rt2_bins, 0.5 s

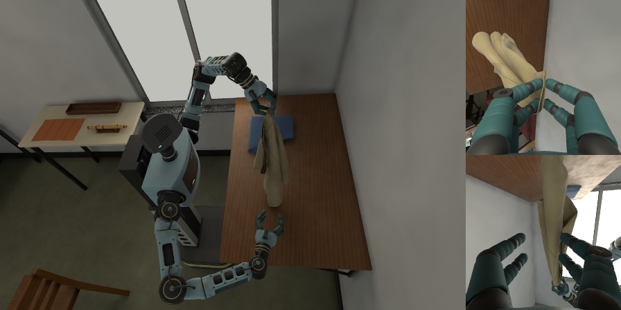R 483 -188 260, 22 96 -17, -98 22 0, 51, tips 19 -34 131, 19 33 131, -19 33 131, -19 -33 131. L 484 109 590, 56 -24 -79, 82 8 56, 0, tips 18 9 129, 19 -7 128, -19 -10 130, -19 5 129. Base. Camera 499 -617 1326, -16 57 -81, 99 9 -13

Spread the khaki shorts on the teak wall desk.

0 119 149 151 119 130 135 148 128 129 128 128 127 128 128 127 128 128 130 128 128 128 128 128 128 128 255 128 128 128 128 128 128 128 128 128 128 128 128 128 128 128
